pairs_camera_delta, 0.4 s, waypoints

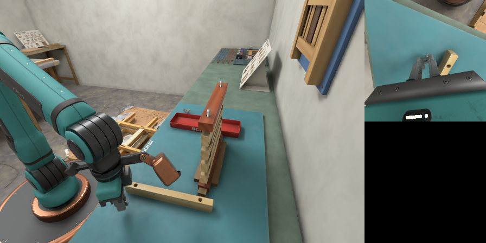R -166 220 487, 5 84 54, -22 -52 82, 17. Camera 1270, -4 -84 -54

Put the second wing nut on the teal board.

position x=-2 y=+28 z=+14 rotation rx=+0.3 ry=+4.0 rz=+2.8 grip=-17
